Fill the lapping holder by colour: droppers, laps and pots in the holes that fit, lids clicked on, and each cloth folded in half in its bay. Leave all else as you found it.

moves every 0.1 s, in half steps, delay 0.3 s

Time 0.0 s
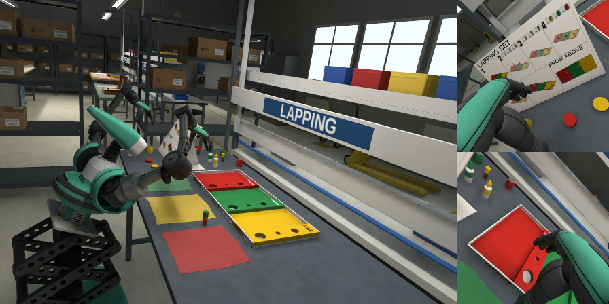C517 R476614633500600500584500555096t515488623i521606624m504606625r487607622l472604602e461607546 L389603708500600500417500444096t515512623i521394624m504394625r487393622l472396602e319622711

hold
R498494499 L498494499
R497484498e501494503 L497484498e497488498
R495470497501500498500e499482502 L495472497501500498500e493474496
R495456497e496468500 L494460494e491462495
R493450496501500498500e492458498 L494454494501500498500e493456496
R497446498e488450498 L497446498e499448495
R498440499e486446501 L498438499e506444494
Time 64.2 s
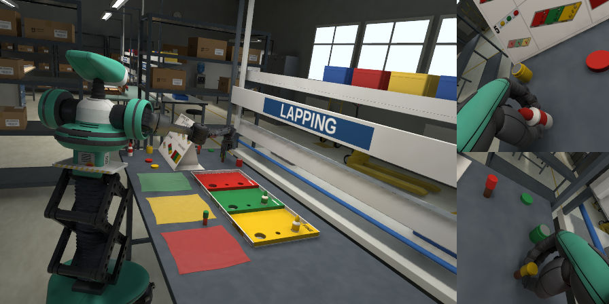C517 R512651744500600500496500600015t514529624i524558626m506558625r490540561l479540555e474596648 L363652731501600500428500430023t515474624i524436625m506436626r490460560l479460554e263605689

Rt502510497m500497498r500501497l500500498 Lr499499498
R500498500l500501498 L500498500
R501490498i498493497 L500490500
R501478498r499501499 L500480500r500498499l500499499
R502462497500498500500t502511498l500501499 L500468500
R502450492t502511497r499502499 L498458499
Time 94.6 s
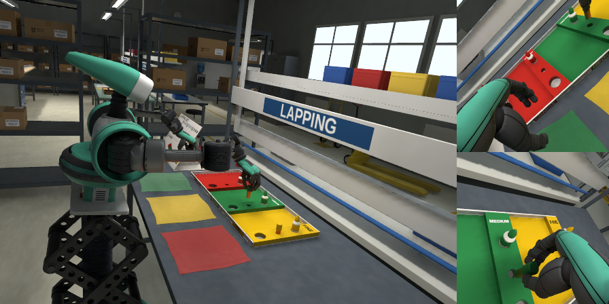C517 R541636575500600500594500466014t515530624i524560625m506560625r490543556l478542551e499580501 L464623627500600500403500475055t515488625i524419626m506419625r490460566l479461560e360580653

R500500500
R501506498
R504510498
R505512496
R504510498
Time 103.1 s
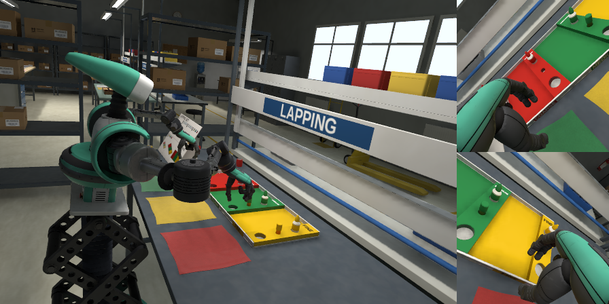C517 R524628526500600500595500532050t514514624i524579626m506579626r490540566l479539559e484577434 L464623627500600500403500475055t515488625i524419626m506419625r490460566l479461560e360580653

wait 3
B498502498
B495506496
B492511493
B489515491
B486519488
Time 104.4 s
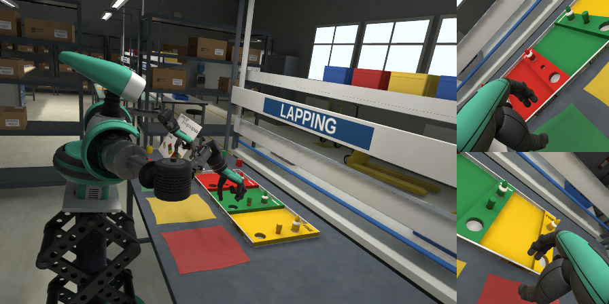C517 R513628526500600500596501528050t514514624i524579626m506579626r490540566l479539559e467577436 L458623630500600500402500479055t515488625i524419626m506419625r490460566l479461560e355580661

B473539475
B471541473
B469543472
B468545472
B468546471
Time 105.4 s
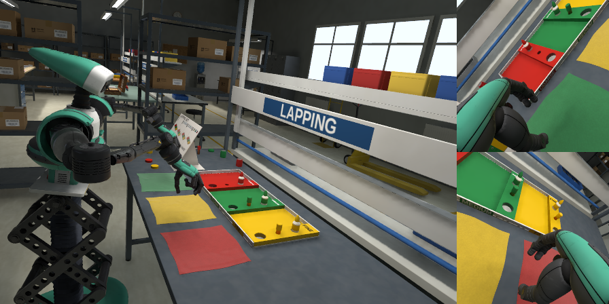C517 R472628532500600500599500512050t514514624i524579626m506579626r490540566l479539559e413577451 L435623644500600500400500496055t515488625i524419626m506419625r490460566l479461560e340580691

B468546470
B468544471
B470542473
B471540474
B473538476
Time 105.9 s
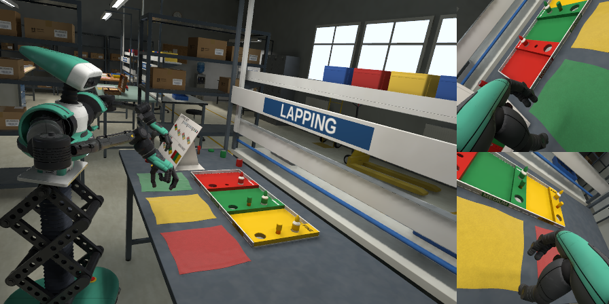C517 R445628541500600500600500500050t514514624i524579626m506579626r490540566l479539559e374577468 L422623657500600500400500508055t515488625i524419626m506419625r490460566l479461560e332580716

B474536477
B477533479
B479529481
B482525484
B484522486
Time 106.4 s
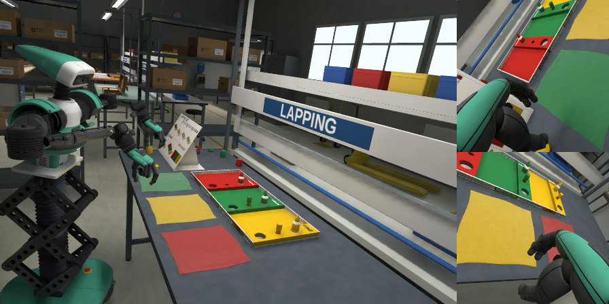C517 R425628549500600500600500491050t514514624i524579626m506579626r490540566l479539559e349577483 L412623666500600500401500516055t515488625i524419626m506419625r490460566l479461560e328580733

B487518488
B489514491
B492510494
B495506496
hold
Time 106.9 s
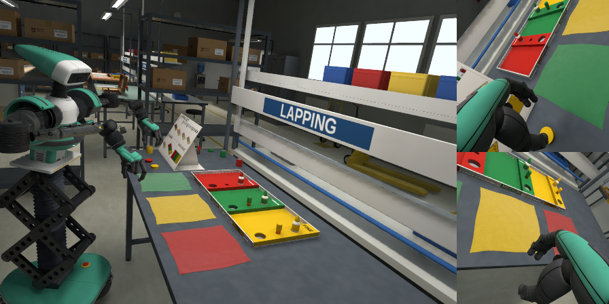C517 R415628554500600500599500486050t514514624i524579626m506579626r490540566l479539559e338577490 L407623672500600500402500521055t515488625i524419626m506419625r490460566l479461560e327580742

B498502498
B496504497
B493507495
B490509493
R496496502501500498500 B487512491
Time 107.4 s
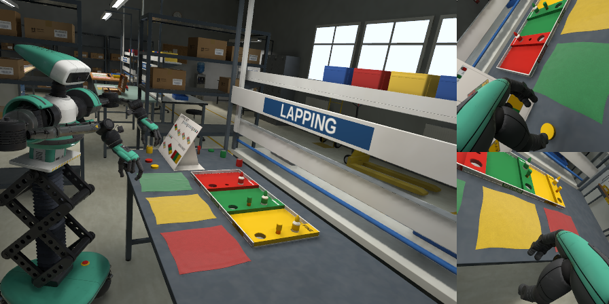C517 R412628556499600500599501485050t514514624i524579626m506579626r490540566l479539559e333577493 L406623674500600500403500523055t515488625i524419626m506419625r490460566l479461560e326580745

B485515488
B482517487
B480519485
B477521483
B475524481
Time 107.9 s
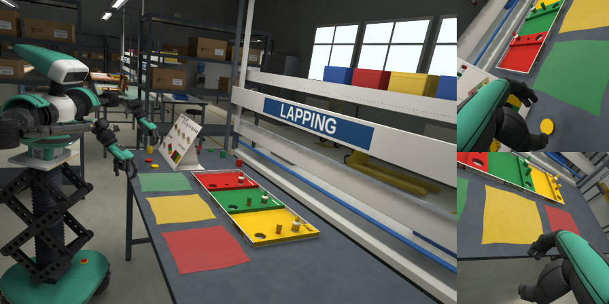C517 R404628558500600501598500482050t514514624i524579626m506579626r490540566l479539559e322578499 L402623677500600500403500526055t515488625i524419626m506419625r490460566l479461560e324580751

B473526480
B471528479
B469530477
B467532475
B465534474
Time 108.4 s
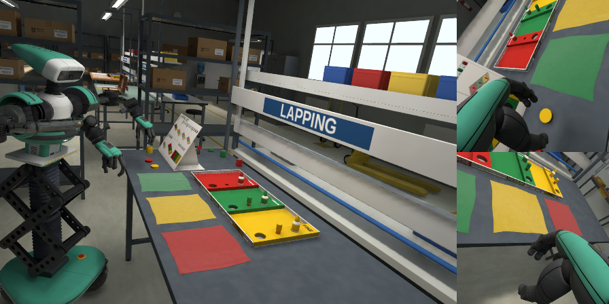C517 R389628565500600501597500475050t514514624i524579626m506579626r490540566l479539559e302578511 L394623683500600500405500532055t515488625i524419626m506419625r490460566l479461560e321580762

B463536473
B462537472
B461538470
B460540469
B458541469
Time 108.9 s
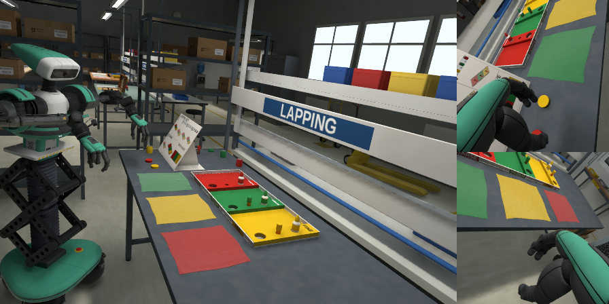C517 R368628575500600501594500467050t514514624i524579626m506579626r490540566l479539559e276578530 L384623692500600500408500540055t515488625i524419626m506419625r490460566l479461560e318580778

B458542469
B457542468
B457543467
B456543467
B456543467
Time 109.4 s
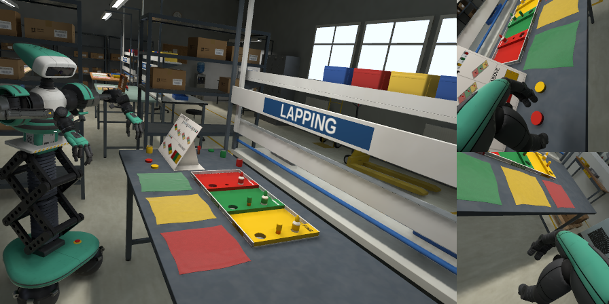C517 R344628591500600501590500457050t514514624i524579626m506579626r490540566l479539559e247578556 L372623705500600500413500550055t515488625i524419626m506419625r490460566l479461560e317580798

B456543467
B456543467
B456543467
R502500501 B456543467
B457542467
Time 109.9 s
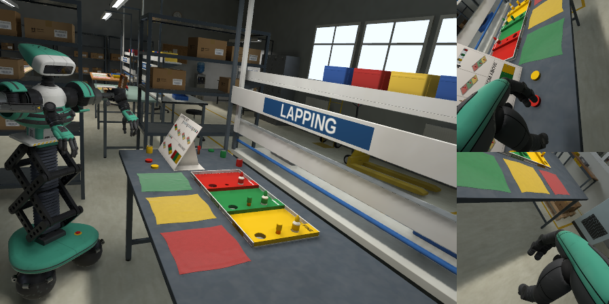C517 R322628607500600500585500448050t514514624i524579626m506579626r490540566l479539559e225578580 L363623718500600500419500559055t515488625i524419626m506419625r490460566l479461560e317580814

B458541468
B459540469
B460540470
B461538471
B462537472
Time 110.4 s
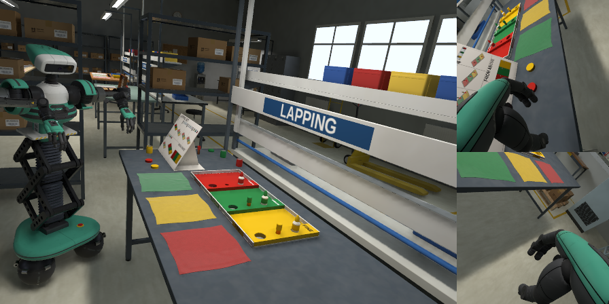C517 R299628631500600500578500437050t514514624i524579626m506579626r490540566l479539559e197578619 L353623736500600500427500569055t515488625i524419626m506419625r490460566l479461560e320580838

B464535473
B466534474
B468531476
B469530477
B471528479
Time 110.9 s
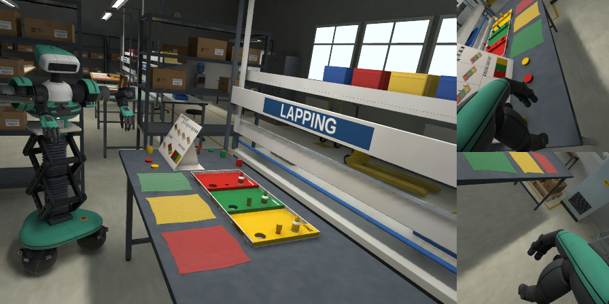C517 R283628651500600500571500430050t514514624i524579626m506579626r490540566l479539559e181578649 L347622750500600500434500576055t515488625i524419626m506419625r490460566l479461560e325580855

B473526480
B476523482
B478521483
B480519485
B482516487
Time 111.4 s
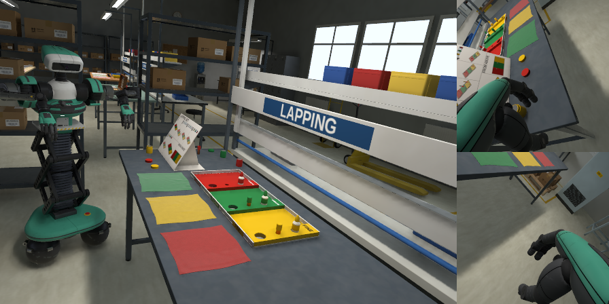C517 R273628667500600500566500425050t514514624i524579626m506579626r490540566l479539559e172578669 L344623761500600500440500580055t515488625i524419626m506419625r490460566l479461560e329580866

B485514490
B488511492
B491509493
B494506495
B496504497
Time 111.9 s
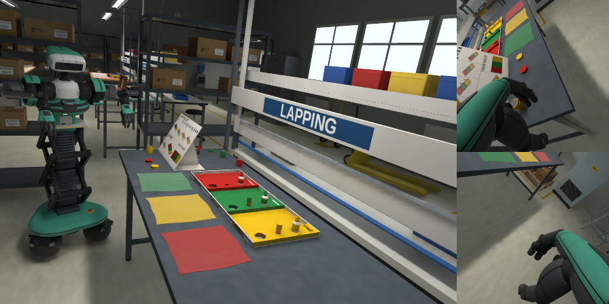C517 R266628679500600500562500421050t514514624i524579626m506579626r490540566l479539559e165578687 L342622769500600500444500583055t515488625i524419626m506419625r490460566l479461560e332580875

hold
hold
hold
hold
hold
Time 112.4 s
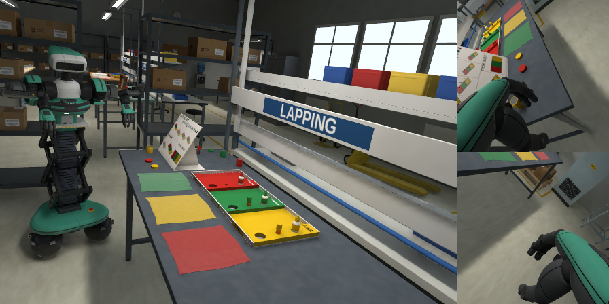C517 R265628682500600500561500421050t514514624i524579626m506579626r490540566l479539559e164578690 L342623771500600500445500584055t515488625i524419626m506419625r490460566l479461560e333580877

hold
hold
B498505498
B495511496
B491519493
B488525490
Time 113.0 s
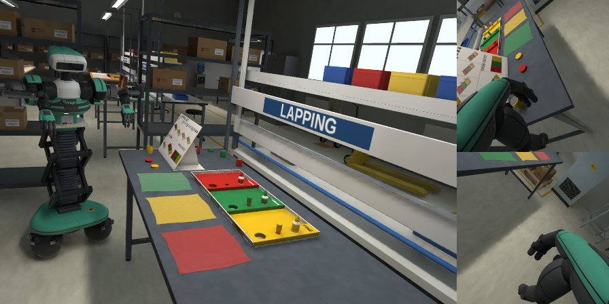C517 R265628681500600500561500421050t514514624i524579626m506579626r490540566l479539559e164578691 L342623771500600500445500584055t515488625i524419626m506419625r490460566l479461560e333580877

B485532487
B483537486
B481542485
B480545483
B479547481
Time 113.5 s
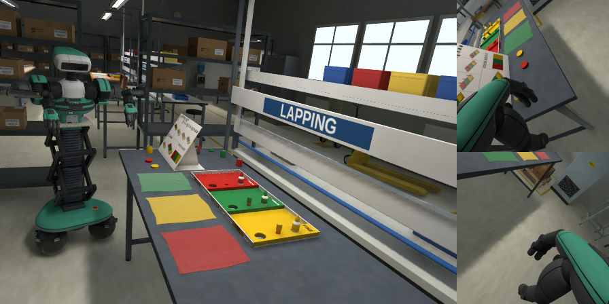C517 R266628694500600500558500418050t514514624i524579626m506579626r490540566l479539559e166578707 L346623780500600500449500586055t515488625i524419626m506419625r490460566l479461560e342580887

B478549481
B477550481
B478549481
B479547482
B480545483
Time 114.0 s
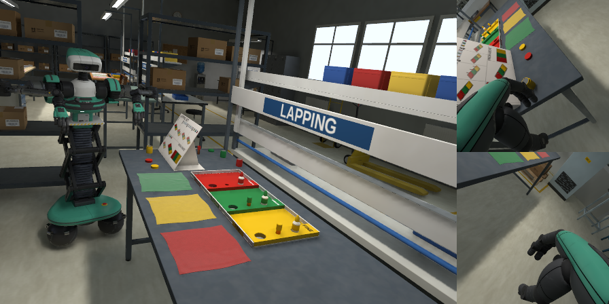C517 R270628716500600500553500415050t514514624i524579626m506579626r490540566l479539559e171578735 L356623797500600500454500589055t515488625i524419626m506419625r490460566l479461560e358580903

B481541484
B483536486
B486531488
B489525490
B492519493
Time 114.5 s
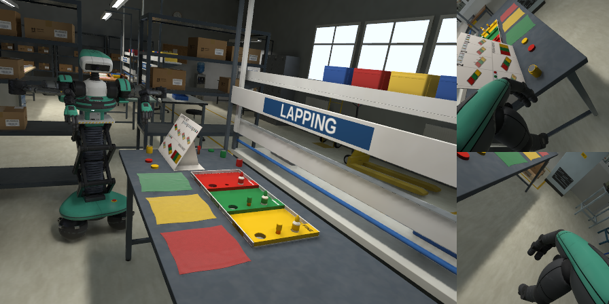C517 R274628736500600500547500412050t514514624i524579626m506579626r490540566l479539559e176578760 L365623812500600500459500591055t515488625i524419626m506419625r490460566l479461560e373580918

B494511496
B497506498
B500506498
B501513496
B502523493
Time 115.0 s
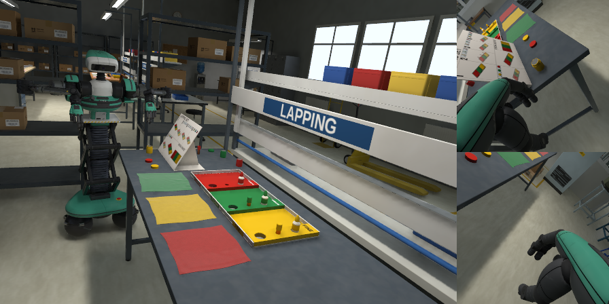C517 R277628744500600500545500411050t514514624i524579626m506579626r490540566l479539559e179578770 L369623817500600500462500592055t515488625i524419626m506419625r490460566l479461560e379580923

B502533490
B503541488
B503548485
B504554483
B504558482
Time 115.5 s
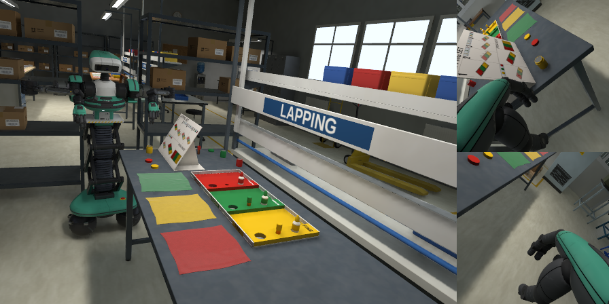C517 R284628749501600500543500410050t514514624i524579626m506579626r490540566l479539559e188578778 L378623820500600500464500593055t515488625i524419626m506419625r490460566l479461560e392580925

B504561482
B505563481
B505564480
B505563480
B504560482
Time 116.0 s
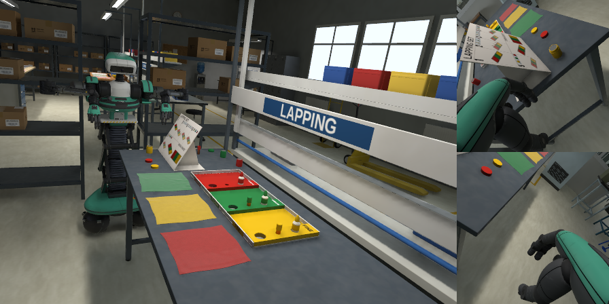C517 R303628761501600500537500407050t514514624i524579626m506579626r490540566l479539559e208578797 L401623826500600500470500595055t515488625i524419626m506419625r490460566l479461560e421580931

B504555483
B503549485
B503543487
B502536489
B502527492
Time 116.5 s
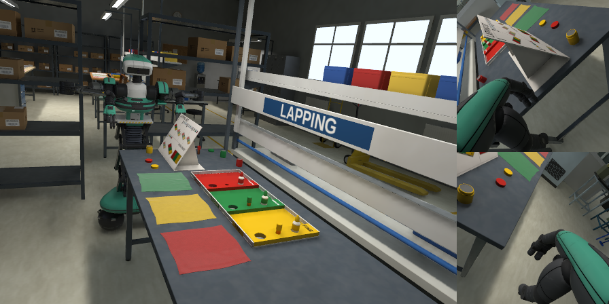C517 R321628772500600500532500405050t514514624i524579626m506579626r490540566l479539559e226578811 L423623831500600500476500597055t515488625i524419626m506419625r490460566l479461560e446580934

B501517495
B501508498
hold
hold
hold
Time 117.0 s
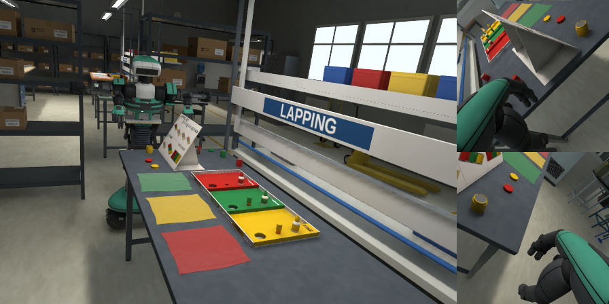C517 R331628777500600500529500404050t514514624i524579626m506579626r490540566l479539559e240578820 L435623833500600500478500598055t515488625i524419626m506419625r490460566l479461560e463580935

hold
hold
R508500498500498500500t501496500i500505500m500505500 L509502496500502500500t500496500i500504500m500504500
R516502493500496500500t501492500i500509500m500509500 L518506489500506500500t500495500i500502500m500502500l500499499
R529504486500494500500 L530510480500510500500t500498500i500502500m500502500l500499500
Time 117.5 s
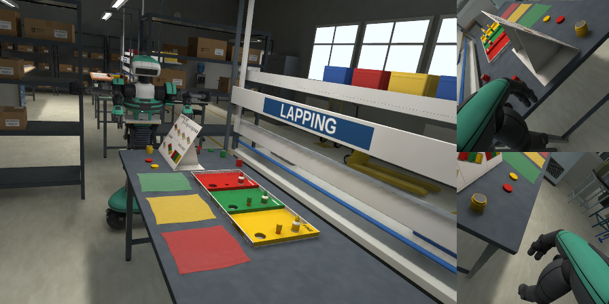C517 R330628776500600500529500404050t514514624i524579626m506579626r490540566l479539559e239578820 L434623832500600500478500598055t515488625i524419626m506419625r490460566l479461560e463580935

R539506483500494500500 L541514473500514500500t500498500i500502500m500501500
R550506480500492500500 L554518466500518500500t500494499i500504499m500504499r500500499l501500499
R559508476500488500500 L563522462499520502500t500498500i500501500m500501500r499500500l501500500
R563508474500486500500 L567522460497520501500t500501500r500500501
R563508474500488500500 L565522459497520501500r500500501
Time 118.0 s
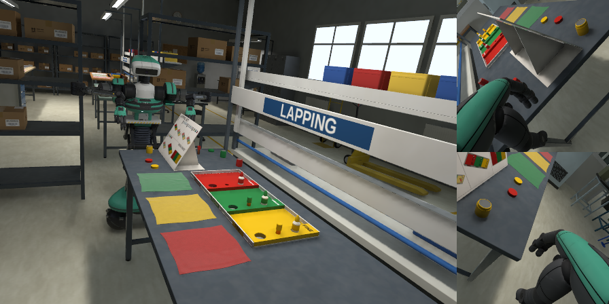C517 R338629773500600500534500406066t515506624i524588626m506588626r490540566l479539559e246577815 L443626827500600501488499599046t515483624i524423625m506423625r490460566l478461559e464581933

R560506475498488499500 L558522455498518499500
R560508475498488499500e554496473 L552520449498516499500
R560508475498488499500 L540516438498510499500
R562506476498488499500 L529512429498506499500
R562508476500488500500 L521510422
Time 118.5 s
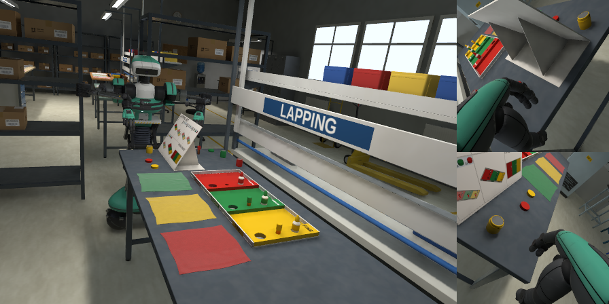C517 R352631767500600501543501410067t515506624i524588626m506588626r490540566l479539559e257578808 L457631817499600500503500600047t515484624i524422626m506423625r490460566l479461559e465585927

R563508474500488500500 L519510421
R560508475498488499500 L519510421499502497500e491516423
R561512477498488499500 L520510424
R560518479498488499500 L520510424498502499500
R558522483498488499500 L518512423
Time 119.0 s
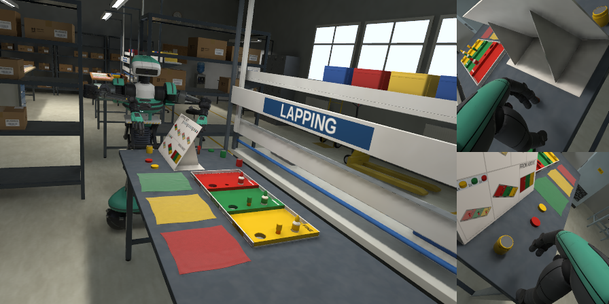C517 R370633760499600500553501415067t515506624i524588626m506588626r490540566l479539559e274578801 L464635797499600500508500600047t515484624i524422626m506423625r490460566l479461560e465593905

R550522485500490500500 L516510431
R541520489500492500500 L514506443
R532514493498494499500e531504499 L512502459
R523510497498494499500e521500500 L510502471498502499500
R511506497 L504502484
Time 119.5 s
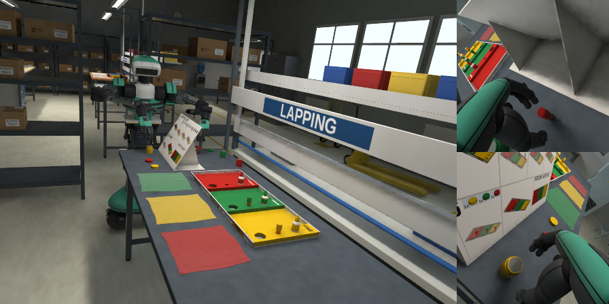C517 R383639755499600501561501421067t515506624i524588626m506588626r490540566l479539559e288582799 L468638779499600500509500600047t515484624i524422626m506423625r490460566l479461560e459595886

hold
hold
R499498502
hold
hold
